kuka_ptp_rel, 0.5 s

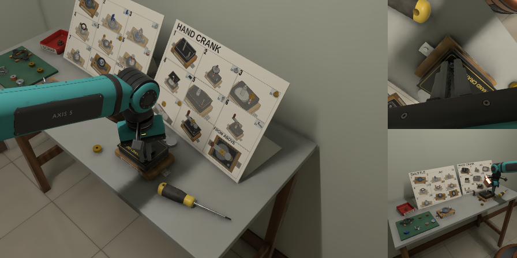R joints -16 -8 118 0 70 -61, 537 134 865, 0 0 -100, -97 23 0, 7. Base. Camera 346 -488 1602, 34 62 -71, 88 -48 0

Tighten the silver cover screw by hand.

PTP_REL {A1 0.03, A2 -0.06, A3 0.04, A4 -0.08, A5 0.02, A6 57.47}
GRIP(0.2)
